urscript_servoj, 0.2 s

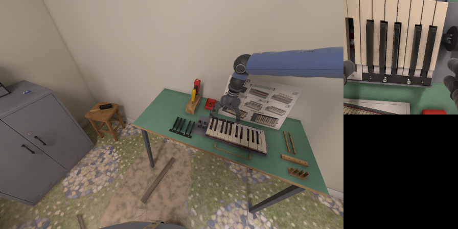R joints 105 35 -116 98 -71 10 73, 790 -217 102, -1 1 -100, 20 98 1, 142, tips 0 -83 177, 15 82 179, -15 82 179. Torso joints 685. Base. Camera 132 3 703, 71 14 -69, 19 -98 -1
servoj([1.8260, 0.6118, -2.0277, 1.7143, -1.2399, 0.1737, 1.2802])
rq_move(17)
set_thumb([0.000, -0.083, 0.177])
set_index([0.015, 0.082, 0.179])
set_middle([-0.015, 0.082, 0.179])
set_torso([0.685])
set_base([0.000, 0.000, 0.0000])

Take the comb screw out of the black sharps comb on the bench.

servoj([1.8423, 0.5904, -2.0374, 1.7211, -1.2450, 0.1896, 1.2070])
rq_move(42)
set_thumb([0.000, -0.075, 0.176])
set_index([0.015, 0.072, 0.178])
set_middle([-0.015, 0.072, 0.178])
set_torso([0.687])
set_base([0.000, 0.000, 0.0001])
